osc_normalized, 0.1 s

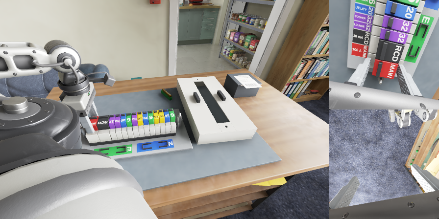R 298 -358 300, 0 0 -100, 0 100 0, 110. L 141 463 83, 0 0 -100, -54 -84 0, 55. Base. Head 49 40. Camera 96 64 412, 51 58 -64, 75 -66 0

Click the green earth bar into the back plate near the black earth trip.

[0.000, 0.000, 0.000, 0.000, 0.000, 0.000, -1.00, 0.000, 0.002, 0.036, 0.000, 0.000, 0.000, 0.00, 0.000, 0.000, 0.000, 0.000, 0.000]
